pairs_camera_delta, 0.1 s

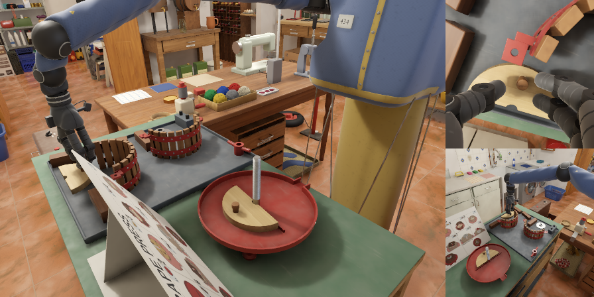R -445 28 903, 4 87 49, 80 27 -54, 36, tips 0 -30 176, 15 28 178, -15 29 178. Base. Camera 520, -4 -87 -49

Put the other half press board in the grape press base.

position x=+1 y=+15 z=+8 rotation rx=-0.3 ry=-0.1 rz=+0.5 grip=+1 thumb thumb_x=+0 thumb_y=+0 thumb_z=+0 index index_x=+0 index_y=+0 index_z=+0 middle middle_x=+0 middle_y=+0 middle_z=+0
